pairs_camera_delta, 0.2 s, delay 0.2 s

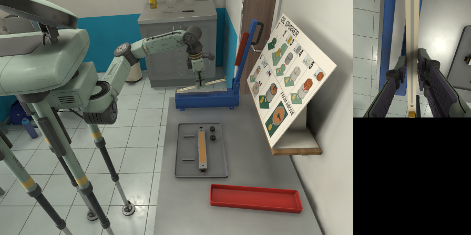R 117 -171 1176, 20 73 65, 12 64 -76, 17. Base. Camera 778, -8 -77 -63

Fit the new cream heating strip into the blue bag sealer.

position x=+8 y=-18 z=+30 rotation rx=-1.0 ry=+2.5 rz=+11.2 grip=-6 | base forward=+0 left=+0 turn_left=+0.0
